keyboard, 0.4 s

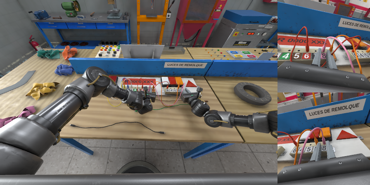R 345 555 513, -6 26 96, 100 -5 8, 17. L 80 556 520, 22 26 94, 97 5 -24, 17. Base. Head 0 49. Camera 619, 0 75 66, 100 0 0

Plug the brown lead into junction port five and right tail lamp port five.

R> d12 r29 s50 k15 q15 l16 L> a18 r26 s45 k12 e16 j18
